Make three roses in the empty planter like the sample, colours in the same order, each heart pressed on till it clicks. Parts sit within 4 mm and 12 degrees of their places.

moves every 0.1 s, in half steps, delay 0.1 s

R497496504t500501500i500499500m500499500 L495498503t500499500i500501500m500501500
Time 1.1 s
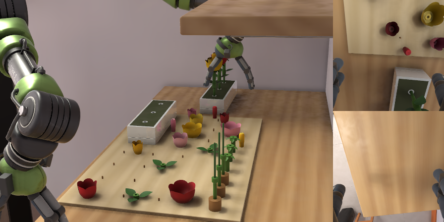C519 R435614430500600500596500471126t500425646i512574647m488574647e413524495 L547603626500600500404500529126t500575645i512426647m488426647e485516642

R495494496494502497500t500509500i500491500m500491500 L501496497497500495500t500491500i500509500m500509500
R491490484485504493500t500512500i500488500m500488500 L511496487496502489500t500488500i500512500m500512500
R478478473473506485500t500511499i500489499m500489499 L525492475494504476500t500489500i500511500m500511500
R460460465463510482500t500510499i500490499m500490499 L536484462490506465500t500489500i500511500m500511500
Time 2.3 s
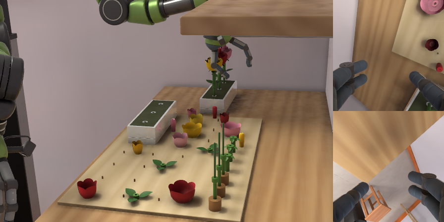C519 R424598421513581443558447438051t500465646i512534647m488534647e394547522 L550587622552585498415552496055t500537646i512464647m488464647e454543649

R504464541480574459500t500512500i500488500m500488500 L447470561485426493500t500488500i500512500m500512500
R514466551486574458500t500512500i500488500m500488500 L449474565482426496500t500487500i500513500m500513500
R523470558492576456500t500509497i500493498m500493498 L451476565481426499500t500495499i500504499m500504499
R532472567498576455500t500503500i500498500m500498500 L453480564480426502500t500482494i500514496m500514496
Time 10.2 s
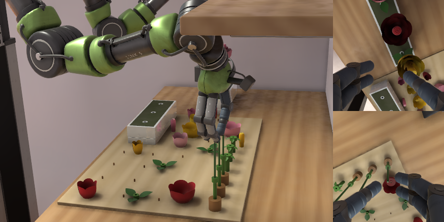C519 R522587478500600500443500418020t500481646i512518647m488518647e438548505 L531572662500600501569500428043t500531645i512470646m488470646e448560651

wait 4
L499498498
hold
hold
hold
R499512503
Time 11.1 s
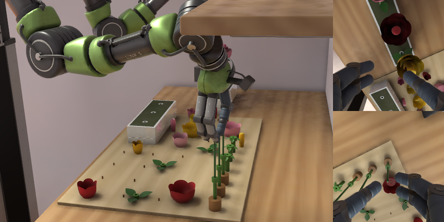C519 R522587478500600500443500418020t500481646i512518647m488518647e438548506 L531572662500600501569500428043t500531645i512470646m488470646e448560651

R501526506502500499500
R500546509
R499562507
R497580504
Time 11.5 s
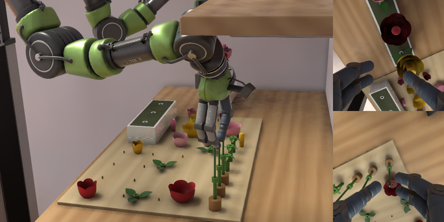C519 R523592479500600501443501418020t500481646i512518647m488518647e438548506 L531572662500600501569500428043t500531645i512470646m488470646e448560651

R498588501
R498584501
R498572501
R498552501
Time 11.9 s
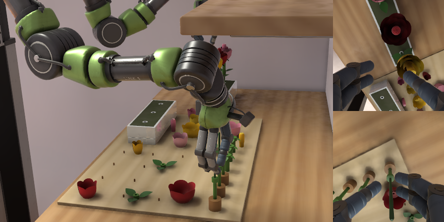C519 R523607479500600501443501418020t500481646i512518647m488518647e437549507 L531572662500600501569500428043t500531645i512470646m488470646e448560651

R497536499
R497518499
hold
hold
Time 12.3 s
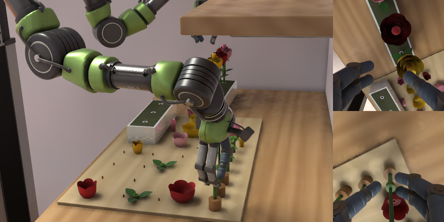C519 R523613479500600501443501418020t500481646i512518647m488518647e437549506 L531572662500600501569500428043t500531645i512470646m488470646e448560651

hold
Rt500505500i500495500m500495500
hold
Rt500505500i500495500m500495500
Rt500505500i500495500m500495500
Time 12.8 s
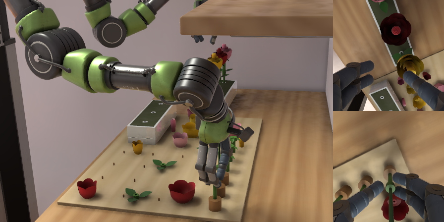C519 R523613479500600501443501418011t500485646i512513647m488513647e437549506 L531572662500600501569500428043t500531645i512470646m488470646e448560651

Rt500505500i500495500m500495500
Rt500501500i500494500m500499500
Ri500494500
R498500501t500502499i500499499m500497499
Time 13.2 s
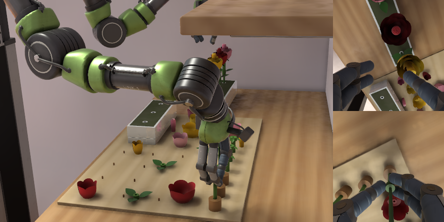C519 R522613479500600501443501418006t500487646i512508647m488512647e437549506 L531572662500600501569500428043t500531645i512470646m488470646e448560651

R498488501t500503499
R498468501
R497440504
R496412506500498500500
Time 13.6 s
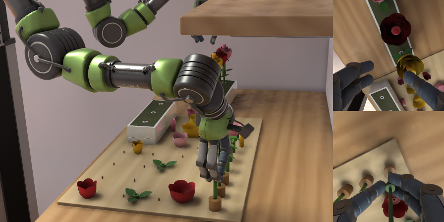C519 R523609479500600500443501418005t500488646i512508646m488512647e436549507 L531572662500600501569500428043t500531645i512470646m488470646e448560651

R494390519 L496498502
R490380538
R483386564500498500500
R477400589
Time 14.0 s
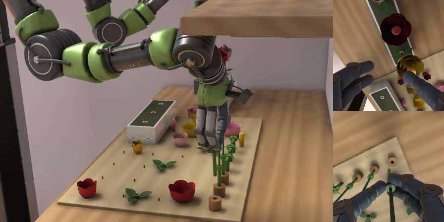C519 R522592483501600500443501418005t500488646i512508646m488512647e436550508 L531572662500600501569500428043t500531645i512470646m488470646e448560651

R473418609501496502500
R471438621
R470456629501496502500
R468472634
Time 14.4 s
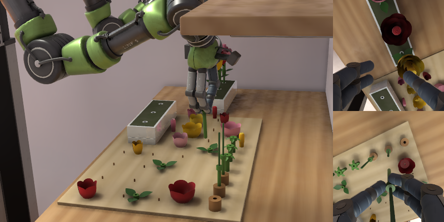C519 R517578504500600500445500416005t500488646i512508646m488512647e432555517 L531572662500600501569500428043t500531645i512470646m488470646e448560651

R467484637500496500500
R466492639
R468498638500496500500
R467504637
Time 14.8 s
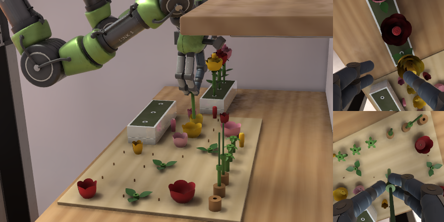C519 R512576528500600499447500415005t500488646i512508646m488512647e426559527 L531572662500600501569500428043t500531645i512470646m488470646e448560651

R467510637503496501500
R467514637503496501500
R466518635
R466522635502496499500
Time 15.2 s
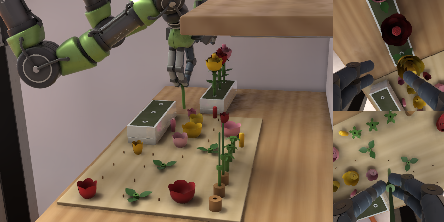C519 R507578549500600500448500414005t500488646i512508646m488512647e422560533 L531572662500600501569500428043t500531645i512470646m488470646e448560651

R466524635
R468526634500496500500
R468528634
R468530634502496499500
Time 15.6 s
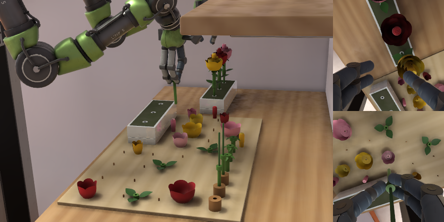C519 R502583575500600499450499413005t500488646i512508646m488512647e416562540 L531572662500600501569500428043t500531645i512470646m488470646e448560651

R467532632502496499500
R467534632
R469536631502498499500
R469538631502498499500
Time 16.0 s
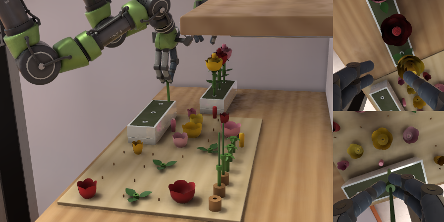C519 R497589598500600499452499412005t500488646i512508646m488512647e415562547 L531572662500600500569500428043t500531645i512470646m488470646e448560651

R469538627
R468538621502496499500
R473532604
R477526585
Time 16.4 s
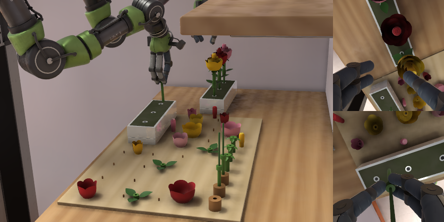C519 R492596620500600499453499412005t500488646i512508646m488512647e416560554 L531572662500600500569500428043t500531645i512470646m488470646e448560651

R485516556
R490508529
hold
hold
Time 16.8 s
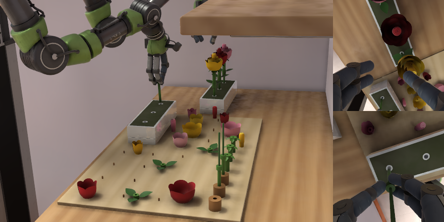C519 R490598627500600500454500411005t500488646i512508646m488512647e417559557 L531572662500600500569500428043t500531645i512470646m488470646e448560651

hold
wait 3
R498500496
hold
R498498496
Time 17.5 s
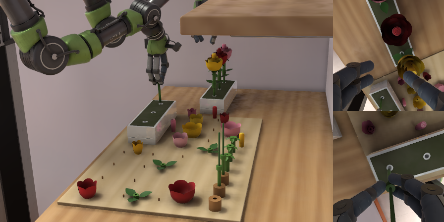C519 R490598627500600500454500411005t500488646i512508646m488512647e417559557 L531572662500600500569500428043t500531645i512470646m488470646e448560651

hold
hold
R503500496498500505500
R506502495498500510500
R508504494500500509500
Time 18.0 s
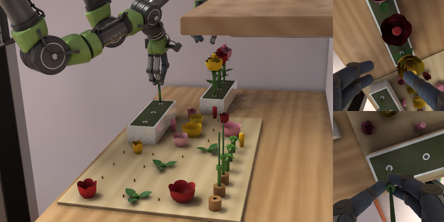C519 R491598627499600500454499411005t500488646i512508646m488512647e417559557 L531572662500600500569500428043t500531645i512470646m488470646e448560651

R503504496501500506500
R499506498
R497508499
R497510499
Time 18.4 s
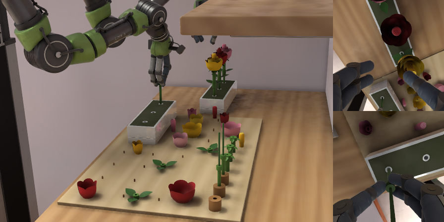C519 R492599626495600500454497411005t500488646i512508646m488512647e419558558 L531572662500600500569500428043t500531645i512470646m488470646e448560651

R496512497
hold
hold
R497500499
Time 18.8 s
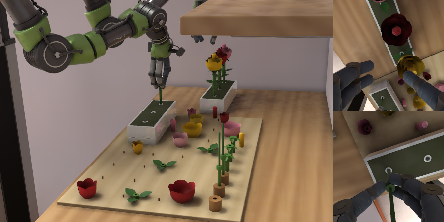C519 R491601626495600500454497411005t500488646i512508646m488512647e419558557 L531572662500600500569500428043t500531645i512470646m488470646e448560651

R497500499
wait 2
R497510499
R497522499
R497530499
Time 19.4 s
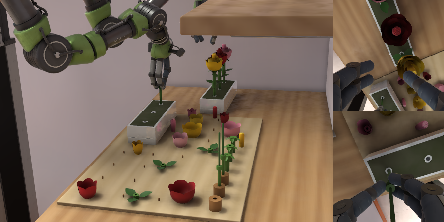C519 R491602626495600500454497411005t500488646i512508646m488512647e419558557 L531572662500600500569500428043t500531645i512470646m488470646e448560651

R496530497
R496524497
R496516497
R497508499
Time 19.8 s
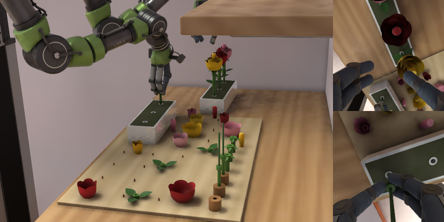C519 R491607626495600500454497411005t500488646i512508646m488512647e418559557 L531572662500600500569500428043t500531645i512470646m488470646e448560651

hold
hold
hold
Rt500501500
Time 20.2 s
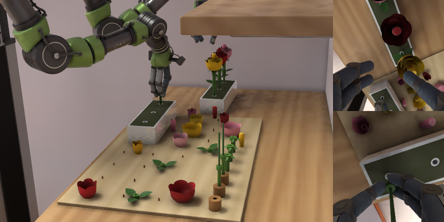C519 R491608626495600500454497411005t500488646i512508646m488512647e418559557 L531572662500600500569500428043t500531645i512470646m488470646e448560651

R499494498m500499500
R499478498t500499500i500501500m500501500
R499458498t500498500i500503500m500502500
R497430499t500496500i500504500m500504500
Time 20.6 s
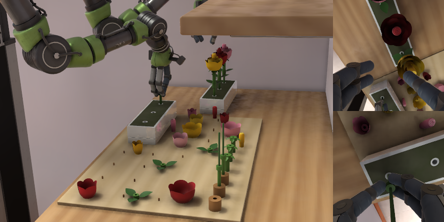C519 R491607626495600500454497411006t500488646i512508646m488513648e418558557 L531572662500600500569500428043t500531645i512470646m488470646e448560651

R496406497t500495500i500505500m500505500
R496384497t500495499i500507500m500505499
R502378490m500503499
R516396461t500498500
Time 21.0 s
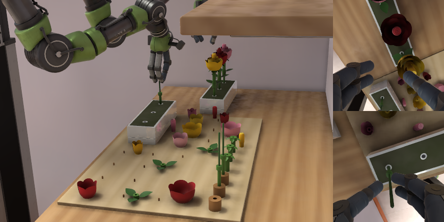C519 R491590626495600500454498411017t500482645i512515646m488518647e421557559 L531572662500600500569500428043t500531645i512470646m488470646e448560651

R533426426500502500500i500502501 L498496496
R549456400 L497488484500504500500
R558476387499504498500m500499500 L496480464500510500500
R563490384 L496484433500518500500
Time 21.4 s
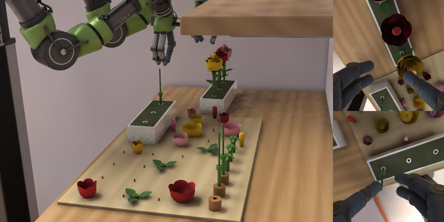C519 R496578617495600500453498412021t500481646i512518647m488519647e424556557 L531572662500600500569500428043t500531645i512470646m488470646e448560651

R563496384499504498500 L493498405500524500500
R563500384 L494516383500532500500
R561502383499504498500 L493530372500538500500
R558504382499504498500 L494538369500542500500
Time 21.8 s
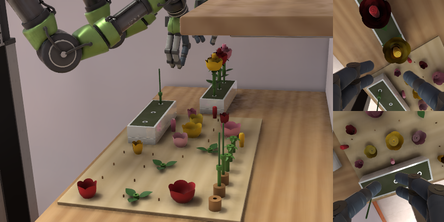C519 R508577597496600500451498413020t500481646i512518647m488518647e428556550 L530571648500600501559501419043t500531645i512470646m488470646e448561647

R554506380499504498500 L492542370500546500500
R549510378499504498500 L492546375500548500500
R544510376499504498500 L493548377500548500500
R536510373499504498500 L493548381500548500500
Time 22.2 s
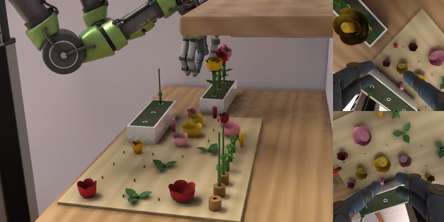C519 R519579574497600500449498414020t500481646i512518647m488518647e433555542 L530579624500600502532501405043t500531645i512470646m488470646e446562639

R530510371499504498500 L494548383500548500500
R523512370499504498500 L493550385500548500500
R519512370501506497500 L494552387500546500500
R515512368 L494554387500546500500
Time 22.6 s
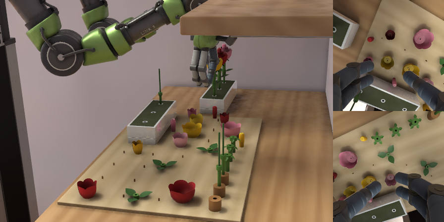C519 R524581555497600500447499415020t500481646i512518647m488518647e435555536 L529587606500600502508502400043t500531645i512470646m488470646e447561635

R512514369498504496500 L494556387500548500500
R511516368 L493562385500548500500
R510516370499504498500 L494564385499548498500
R512514376499504498500 L494570385499544498500
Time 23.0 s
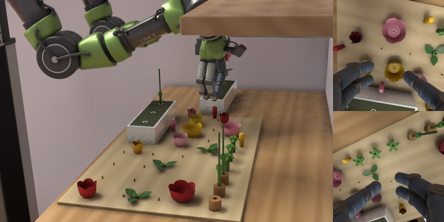C519 R527583532499600500445500416020t500481646i512518647m488518647e435554528 L528597586500600503480503402043t500531645i512470646m488470646e451559629

R512512385 L494572387499542498500
R511510405 L494574394500538500500
R509508429 L494574407500534500500
R505504460 L495568431499526498500
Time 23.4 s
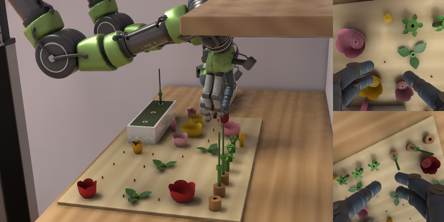C519 R529586512500600500444500417020t500481646i512518647m488518647e438551520 L528610567501600503456503410043t500531645i512470646m488470646e457555620

L495556458499518498500
L495536480499510498500
hold
R497498504500502500500
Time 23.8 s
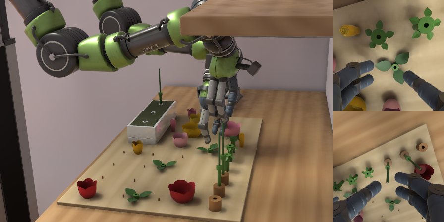C519 R530587506500600500444500417020t500481646i512518647m488518647e439550518 L527620557502600503444504417043t500531645i512470646m488470646e462550614

hold
hold
hold
hold
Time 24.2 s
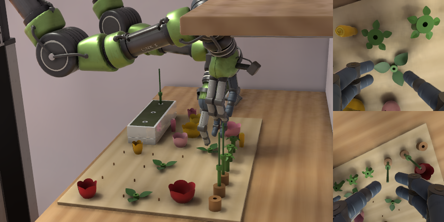C519 R530587507499600500443500418020t500481646i512518647m488518647e439550518 L527621557502600503444504417043t500531645i512470646m488470646e462550613

hold
R498496505 L499498503
hold
hold
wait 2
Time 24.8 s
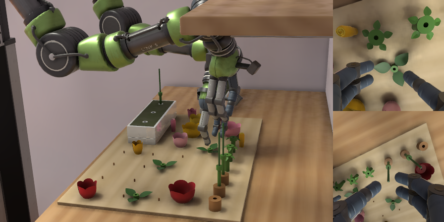C519 R530587507500600500443500418020t500481646i512518647m488518647e439550518 L527621557502600503444504417043t500531645i512470646m488470646e462550613

L496506506
L494516510
L494528510
L496532506
L497530504
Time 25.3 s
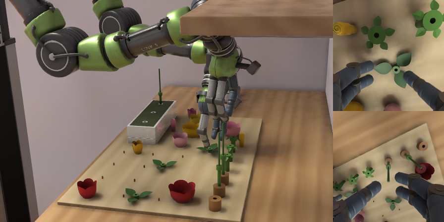C519 R530587507500600500443500418020t500481646i512518647m488518647e439550518 L527624558502600503444504417043t500531645i512470646m488470646e462551614

L498522501
L498512501
L498504501
hold
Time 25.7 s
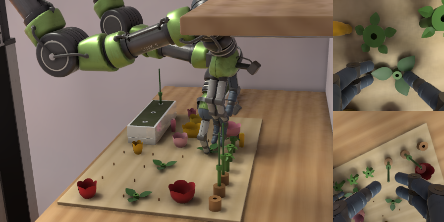C519 R530587507500600500443500418020t500481646i512518647m488518647e439550518 L527628558502600503444504417043t500531645i512470646m488470646e463550613

L496500502
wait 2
Lt500496500i500505500m500505500
hold
Lt500496500
Lt500495500i500504500m500504500
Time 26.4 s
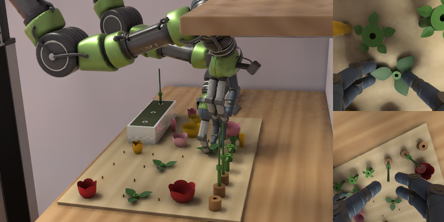C519 R530587507500600500443500418020t500481646i512518647m488518647e439550518 L527628558502600503444504417036t500528645i512475646m488475646e463550613

L499500503500500500500i500504500m500504500
Lt500495500i500504500m500504500
Lt500499500i500501500m500501500
Lt500498500
L497490504500498500500t500498499
L496472506t500496499i500501500m500501500
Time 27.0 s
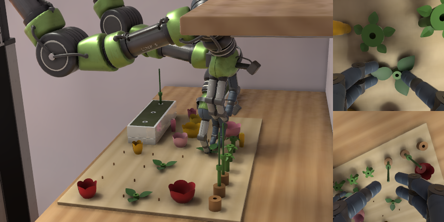C519 R530587507500600500443500418020t500481646i512518647m488518647e439550518 L527628558502600503444503417033t500527646i512477647m488477647e463550613

L489450519500490500500
L477434540500480500500
L463428561500468500500
L456426573500460500500t500498500i500503499m500503499
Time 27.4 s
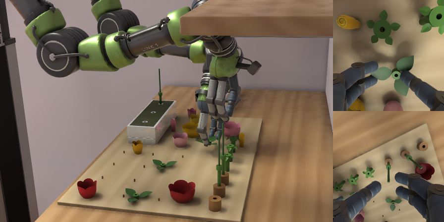C519 R530587507499600500443500418020t500481646i512518647m488518647e439550518 L525622561502600503448503414032t500526645i512476647m488476647e459553617

L453428577500456500500
L453434577500454500500
L456440573501454502500
R500500500 L457444570501454502500
